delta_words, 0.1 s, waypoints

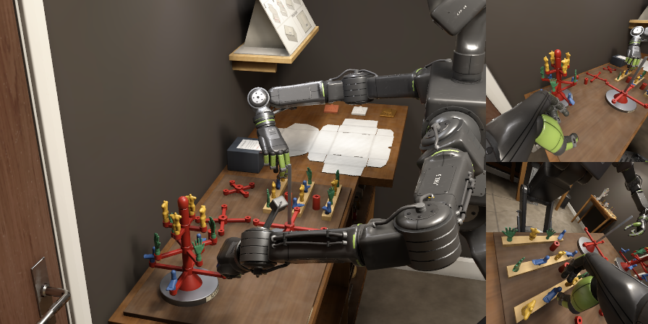R 84 837 1757, 1 100 1, 37 0 -93, 26, tips 15 26 125, 24 68 125, 6 67 125, -10 40 66, -21 39 59. L 0 763 1150, 35 79 50, 82 0 -57, 22, tips 15 -21 124, 15 -73 125, 7 -43 74, -10 -40 66, -22 -39 60. Base. Camera 926, -1 42 91, 100 3 0

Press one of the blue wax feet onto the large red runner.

R down 1 tipaway 0 open 1t500500500i500500499m501501500r500500500l499500501 L away 1 cw 1 open 1t500500500i500500500m500500500r500500500l501500499 B500500500
